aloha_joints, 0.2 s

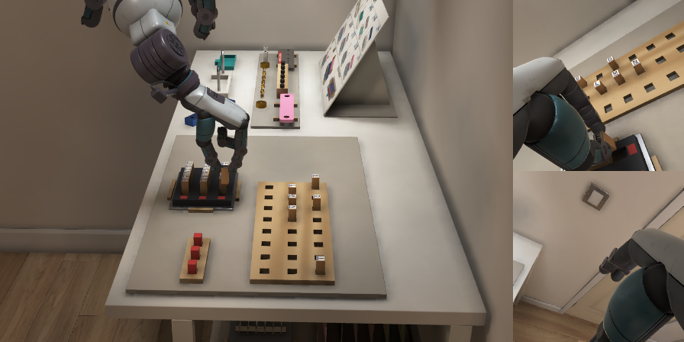R joints 99 50 -64 114 -114 94 -123, 668 -182 522, 0 0 -100, 100 0 0, 119, tips 21 -14 152, 30 130 154, 6 130 155. L joints 98 56 -120 114 32 -61 98, 637 283 94, 0 1 -100, -96 -27 -1, 2, tips 21 -43 153, 24 -73 155, 9 -56 78. Torso joints 552. Camera 984 -1036 768, -19 87 -45, 98 21 -1
[1.713, 0.980, -2.096, 1.985, 0.551, -1.062, 1.718, 0.01, 0.021, -0.043, 0.153, 0.024, -0.073, 0.155, 0.009, -0.056, 0.078, 1.724, 0.873, -1.126, 1.983, -1.992, 1.641, -2.143, 1.00, 0.021, -0.014, 0.152, 0.030, 0.130, 0.154, 0.006, 0.130, 0.155, 0.552]

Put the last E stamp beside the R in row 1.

[1.695, 0.983, -2.105, 1.985, 0.522, -1.056, 1.740, 0.00, 0.022, -0.051, 0.151, 0.025, -0.064, 0.153, 0.009, -0.056, 0.079, 1.728, 0.873, -1.124, 1.983, -1.992, 1.643, -2.144, 1.00, 0.021, -0.014, 0.152, 0.030, 0.130, 0.154, 0.006, 0.130, 0.155, 0.551]
